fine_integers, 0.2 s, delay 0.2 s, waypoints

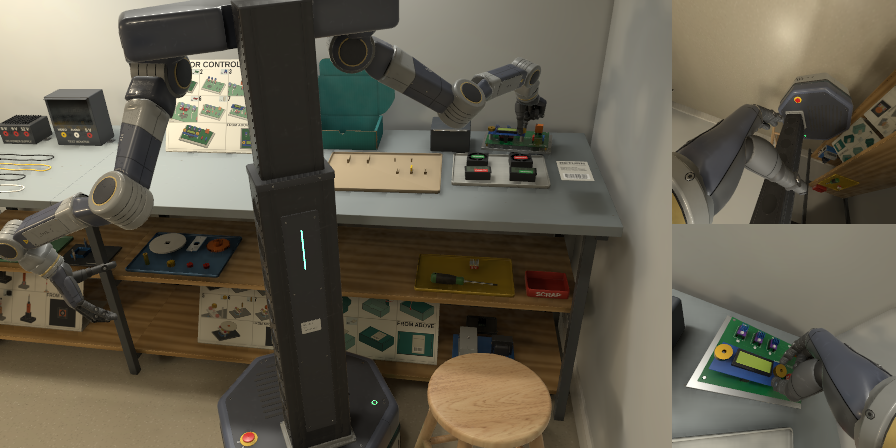R 242 -802 864, 2 -1 -100, 66 -75 2, 13, tips 16 27 124, 15 66 126, 7 45 70, -10 41 62, -22 41 57. L 25 425 748, 26 -89 -38, 48 -23 85, 96, tips 15 12 123, 21 -106 124, 4 -106 125, -13 -107 122, -28 -104 102. Base. Camera -1228 220 1545, 83 -24 -50, -30 -95 -6
24159,-80169,86352,29212,11033,299,1268,1601,2749,12441,1545,6554,12583,682,4479,6980,-986,4110,6241,-2171,4060,5675,2526,42485,74829,18487,6634,-783,9600,1502,1199,12308,2110,-10566,12423,399,-10620,12530,-1254,-10689,12155,-2815,-10437,10222,0,0,0

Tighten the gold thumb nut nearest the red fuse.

24141,-80235,86332,29210,11023,291,153,204,3639,12424,2971,5719,12517,681,4472,6893,-989,4109,6241,-2149,4061,5688,2504,42536,74801,18465,6511,-802,9600,1502,1199,12308,2111,-10567,12423,399,-10620,12530,-1255,-10689,12155,-2816,-10437,10222,-4,28,0
